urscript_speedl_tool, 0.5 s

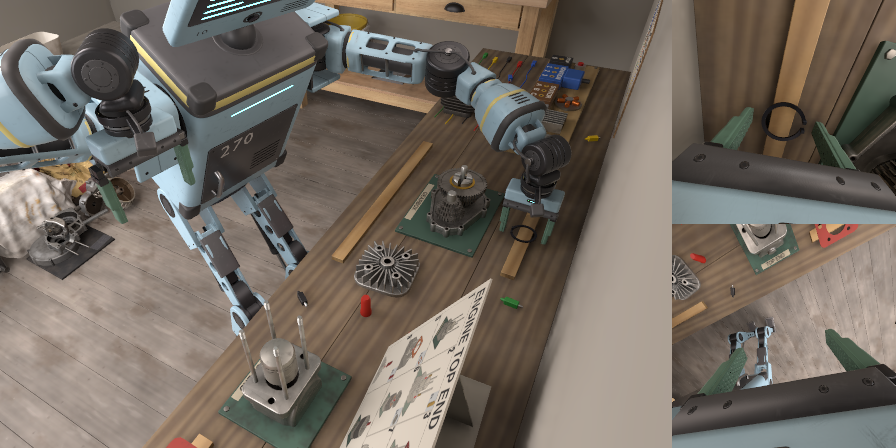R -300 455 594, 0 100 0, -68 0 -73, 110. L 391 779 825, 0 100 1, -87 0 50, 82. Base. Camera 800, -3 67 75, 100 5 0

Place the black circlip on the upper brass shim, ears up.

speedl(in_tool([0.000, 0.000, 0.000, 0.00, 0.00, 0.00]), a=5) # right
rq_move(0) # right
speedl(in_tool([0.000, 0.000, 0.001, 0.00, 0.00, 0.02]), a=5) # left
rq_move(157) # left
set_base([0.000, 0.000, 0.000])
